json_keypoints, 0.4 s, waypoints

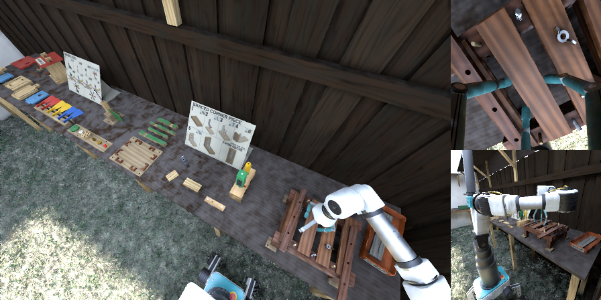R 504 -195 137, 0 0 -100, -86 -51 0, 60, tips 0 -34 199, 37 20 200, -30 17 199. Base. Camera 160 27 988, 49 29 -82, 50 -87 -1
{"arm": {"points": [503.3, -195.5, 256.7, 538.1, -174.6, 136.9, 469.0, -215.3, 136.5], "thumb": [0.0, -33.6, 199.2], "index": [36.5, 20.2, 199.8], "middle": [-29.7, 17.0, 199.1]}, "base": [0.0, 0.0, 0.000]}

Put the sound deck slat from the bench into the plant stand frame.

{"arm": {"points": [503.4, -194.7, 252.5, 532.0, -177.5, 132.6, 475.4, -210.9, 132.4], "thumb": [0.0, -32.6, 199.1], "index": [27.5, 14.7, 198.8], "middle": [-26.1, 19.4, 198.9]}, "base": [0.1, 0.1, 0.000]}
